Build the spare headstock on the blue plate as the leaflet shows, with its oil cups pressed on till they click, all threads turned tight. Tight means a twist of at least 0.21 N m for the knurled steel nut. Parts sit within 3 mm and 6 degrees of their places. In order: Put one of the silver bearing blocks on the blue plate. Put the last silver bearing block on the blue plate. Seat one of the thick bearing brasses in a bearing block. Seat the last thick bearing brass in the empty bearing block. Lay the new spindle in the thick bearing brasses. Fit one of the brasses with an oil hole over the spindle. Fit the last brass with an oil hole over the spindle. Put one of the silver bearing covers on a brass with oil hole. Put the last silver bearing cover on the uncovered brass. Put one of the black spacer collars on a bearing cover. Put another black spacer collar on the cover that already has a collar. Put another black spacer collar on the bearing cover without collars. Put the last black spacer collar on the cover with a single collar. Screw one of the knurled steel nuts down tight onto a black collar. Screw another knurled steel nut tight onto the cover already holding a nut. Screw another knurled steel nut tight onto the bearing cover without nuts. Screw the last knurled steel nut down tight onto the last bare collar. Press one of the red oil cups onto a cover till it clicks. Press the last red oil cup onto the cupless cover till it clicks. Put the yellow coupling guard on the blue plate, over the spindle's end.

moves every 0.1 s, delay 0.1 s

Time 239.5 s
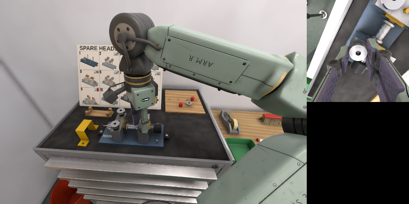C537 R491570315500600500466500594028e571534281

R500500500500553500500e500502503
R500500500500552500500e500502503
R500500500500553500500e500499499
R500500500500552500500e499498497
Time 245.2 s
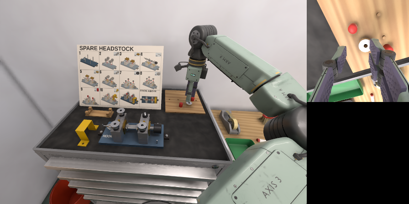C537 R543578367500600499537501593038e575548288

R503508503
R501505501500499499500
hold
hold
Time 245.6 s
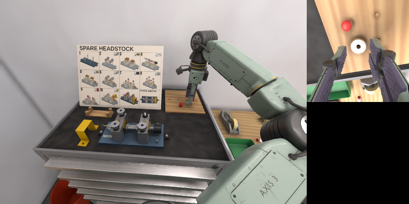C537 R545582369500600500527500596038e575550289

hold
R500504500
R500509500
R501514500
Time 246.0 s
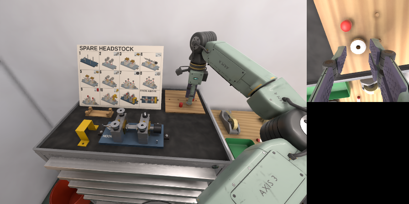C537 R545583369500600500527500596038e575551289

R501515500
R500512500
R500507500
R500503500
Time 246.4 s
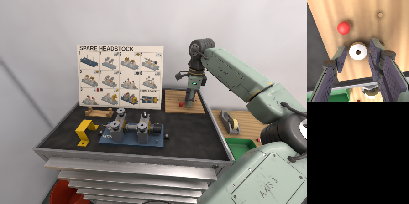C537 R545589369500600500527500596038e577553288

hold
hold
R500500500501500500480
hold
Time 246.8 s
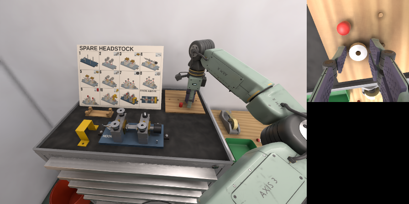C537 R545589369500600500527500596038e577554288

hold
hold
hold
hold
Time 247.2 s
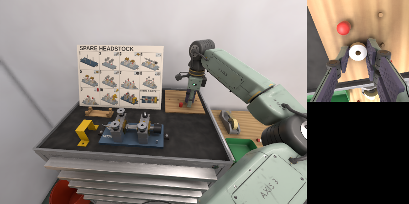C537 R546589369500600500527499596028e577554288

hold
hold
R499494499500499500500
R497487498500497500500
R489479492500490500500
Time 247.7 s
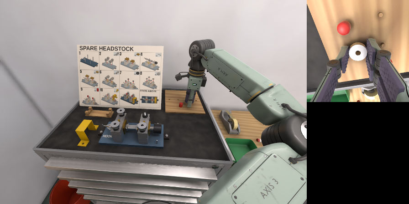C537 R545588369500600500526499596028e577554288

R481476486499482500500
R473478481499475500500e495481494
R468483478499470500500e496483493
R466485476500468500500e498491496
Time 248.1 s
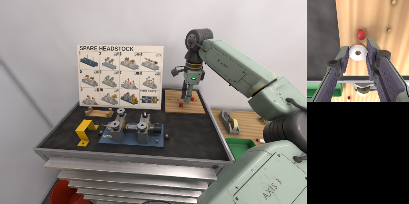C537 R540580365500600500508500600028e575548287

R466487476500468501500
R466487476499468501500
R465487476499468500500
R466486476499468500500e493491504
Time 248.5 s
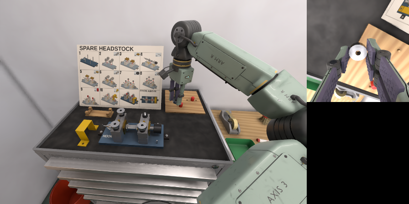C537 R523573353500600501456499590028e574546287

R466487476499468500500e492486501
R466487476499468501500e491489505
R465487477499468501500
R466487477499468501500
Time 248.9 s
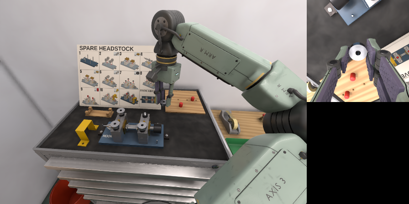C537 R509568343501600500420500560028e571542288

R468489478500470500500
R474494481500475500500
R481499486499482500500
R489503492499489500500
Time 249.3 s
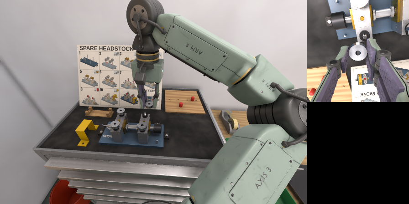C537 R495563334501600501402500520028e567542295

R495505497
R499504500500499501500
R500502500
hold
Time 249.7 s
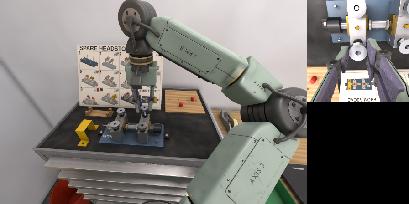C537 R492565331500600500401500510028e566543298

hold
R500503500
R500506500
R500508500
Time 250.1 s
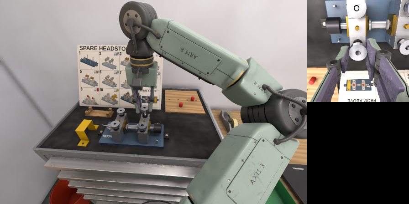C537 R492566331500600500401500510028e566544298

R500507500
R500506500
R500504500500504500500
R500503500500522500500e501487488
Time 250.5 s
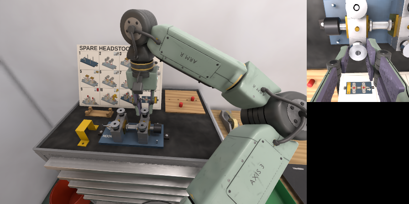C537 R492569331500600500401500511028e567546298

R500501499500541500500
R500501499500552500500
R499501499500554500500e498480483
R499501500500554500500e499490492
